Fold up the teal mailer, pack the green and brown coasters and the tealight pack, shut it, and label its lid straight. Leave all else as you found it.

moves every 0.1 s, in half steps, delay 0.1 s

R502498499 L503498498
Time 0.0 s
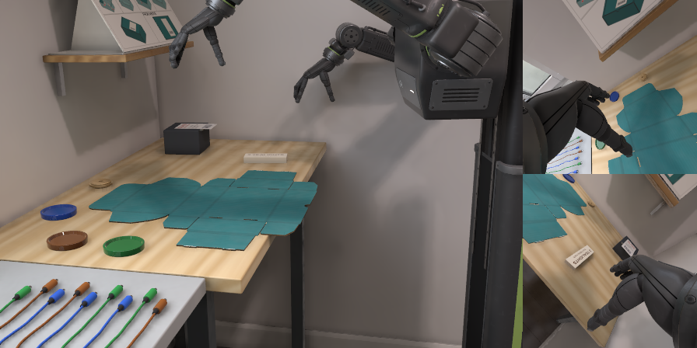C516 R537572684500600500400500502081t513490603i518589604m503590605r489590602l476588586e631551684 L466534580500600500600500498081t513510603i518411604m503410605r489410602l476412586e524483511

B499504497
B496513488
B493526476
R505494491 B490538464
B487548456
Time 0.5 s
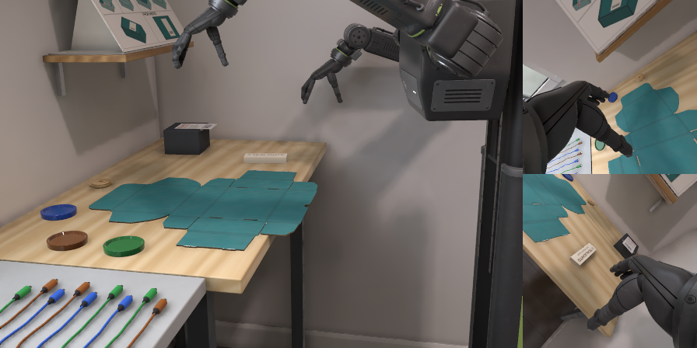C516 R544573680500600499400500507081t513490603i518589604m503590605r489590602l476588586e637550677 L468534580500600499600500493081t513510603i518411604m503410605r489410602l476412586e523483508

L502498493 B486556449
B485560445
B485560445
B486557447
B487552452
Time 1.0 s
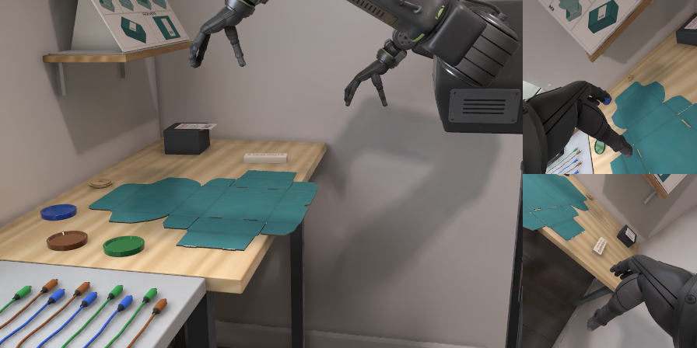C516 R573572658500600500404500526081t513490603i518589604m503590605r489590602l476588586e662550640 L478534574500600500596500474081t513510603i518411604m503410605r489410602l476412586e518483495

B489544459
B491534469
B494521481
hold
hold
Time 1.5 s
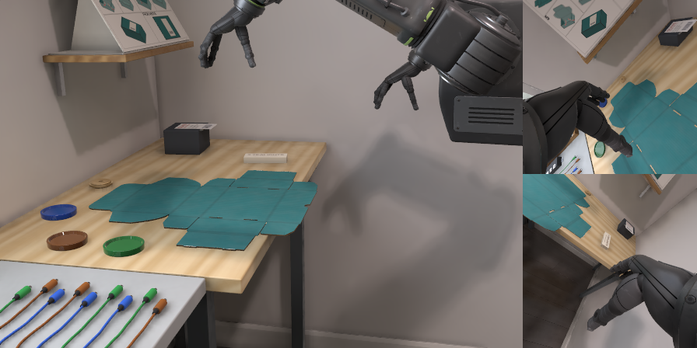C516 R587572643500600500407500538081t513490603i518589604m503590605r489590602l476588586e675550610 L483534570500600500593500462081t513510603i518411604m503410605r489410602l476412586e513483487

B500500500
E510500
E534500
E568499
E599498
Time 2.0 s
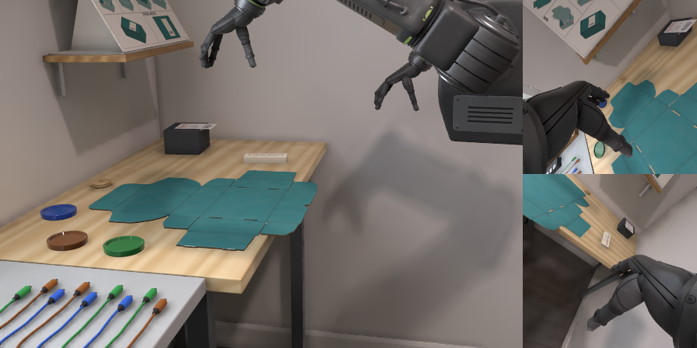C516 R587572643500600500407500538081t513490603i518589604m503590605r489590602l476588586e675550610 L483534571500600500593500462081t513510603i518411604m503410605r489410602l476412586e513483487

E618498
E620498
E604499
E572499
hold
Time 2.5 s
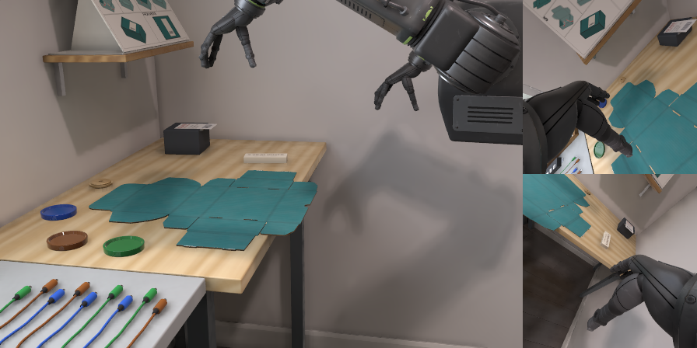C516 R587572644500600500407500538081t513490603i518589604m503590605r489590602l476588586e675550610 L483534571500600500593500462081t513510603i518411604m503410605r489410602l476412586e513483487

hold
hold
hold
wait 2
R494500495 L502504491
R465508487499496496500 L504530463499504496500
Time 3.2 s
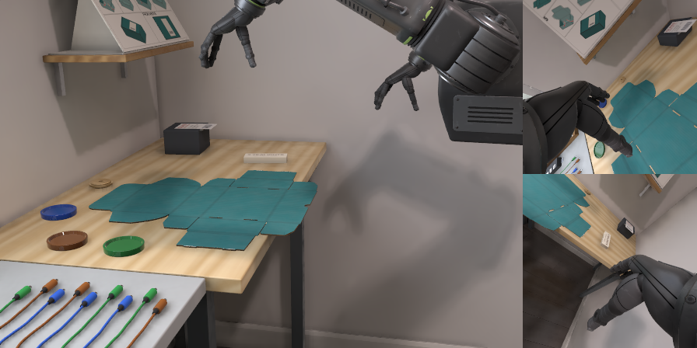C516 R587572644500600500407500538081t513490603i518589604m503590605r489590602l476588586e675550610 L483534571500600500593500462081t513510603i518411604m503410605r489410602l476412586e513483487

R429518477498494492500 L505558432496508493500
R404526469497490490500 L505580409495512491500
R395528468499490490500e419464594 L505586403495514489500e476530417
R395528468499490490500e408454591 L507588402495514489500e483532418
R397526469499490490500 L509586402493512490500
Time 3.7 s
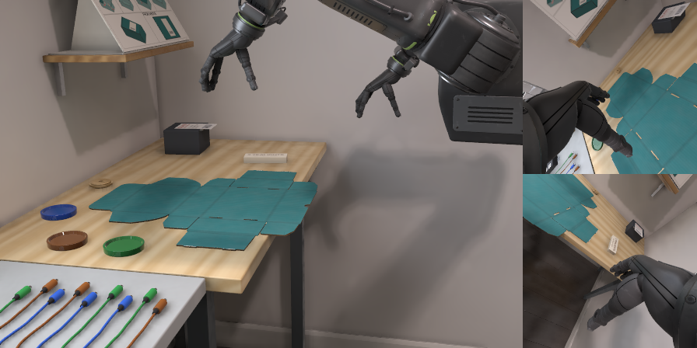C516 R572577639506600498406506533081t513490603i518589604m503590605r489590602l476588586e665545624 L484546558504600497590495457081t513510603i518411604m503410605r489410602l476412586e509487474

R397526469497490490500 L509586402493512490500
R397526467497490490500 L509588402493512490500
R395526468497490490500 L507588402495514489500
R396526470497490490500e338364536 L507588402495514489500e501544425
R396528470497490490500e327374512 L509586402493512490500e506546426
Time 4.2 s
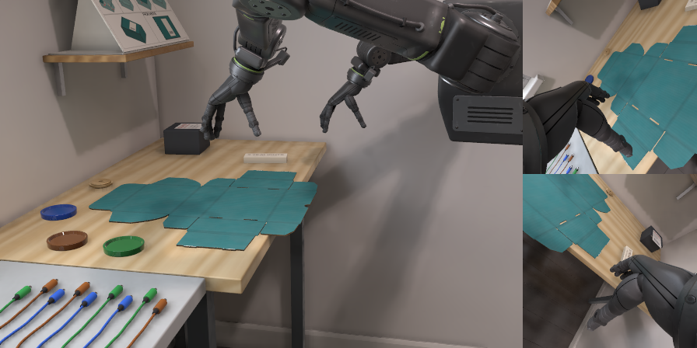C516 R549583633515599497404516525081t513490603i518589604m503590605r489590602l476588586e638523642 L486566536511599492585486448081t513510603i518411604m503410605r489410602l476412586e506496455

R397530469498492492500e322392489 L510586404493512490500e509562423
R399532469498492492500e327420471 L510588404493514490500e513570423
R404538469498492492500e338448459 L507592409495514489500e516578427
R422556475498492494500e364486462 L508602425495510491500e513572451
R442568479e396514470 L506604448
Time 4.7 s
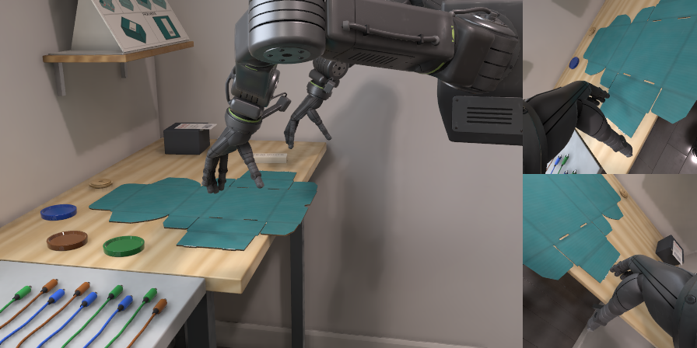C516 R528590627523597496405524519081t513490603i518589604m503590605r489590602l476588586e599501640 L487584517517598486578478441081t513510603i518411604m503410605r489410602l476412586e509510437

R468556489498498501500 L505574474498502499500
L503536489
L503508497
hold
hold
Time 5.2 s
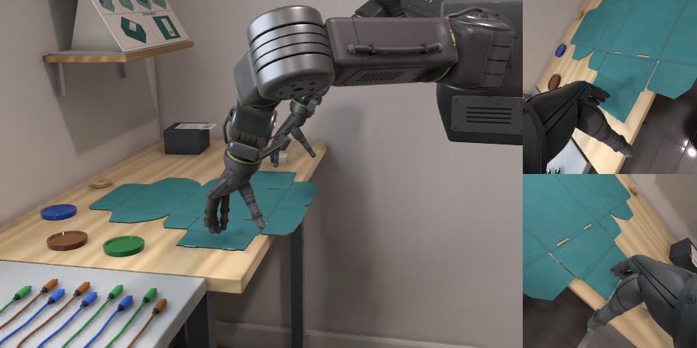C516 R518601624526597496405526516081t513490603i518589604m503590605r489590602l476588586e586504636 L488601508520597484575474439081t513510603i518411604m503410605r489410602l476412586e509518434

hold
hold
Lt504498501i500498499
Lt528480501i501489495m500493499r500498499
Lt548454491i503481490m500483496r499490496l498497498
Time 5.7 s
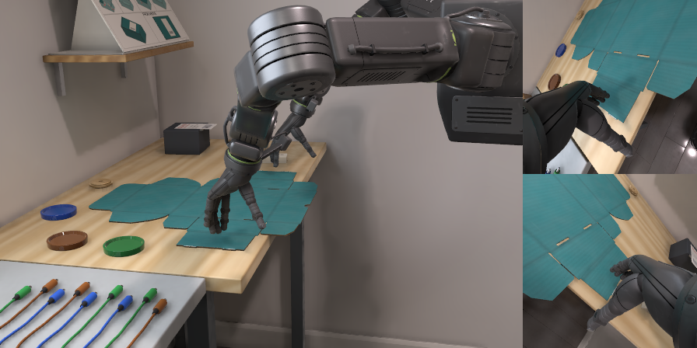C516 R518600624525597496405526516081t513490603i518589604m503590605r489590602l476588586e586504636 L488601508520597484575474439081t513510603i518411604m503410605r489410602l476412586e509518434

Lt545432474i504472480m500468486r497480490l495492494
Lt514425461m500470483r497477487l492486488
Lt488443467i502488489m500484490r497480485l492487487
Li501495494m500493493r498488489
Lt486488494m500496496r499493493
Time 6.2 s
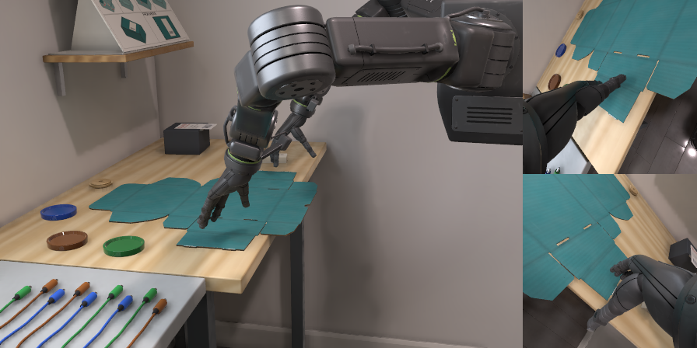C516 R518600624525597496405526516081t513490603i518589604m503590605r489590602l476588586e586504636 L488601508520597484575474439033t561425569i522384587m503375590r486385589l469401577e509518434

Lt493496498i501497497
Rt504502501i500502499 Lr500499499
Rt528520501i501511495m500507499r500503499
Rt548546491i503519490m500517496r499510496l498503498 Li500498497
Rt545568474i504528480m500532486r497520490l495506496 Li500498497
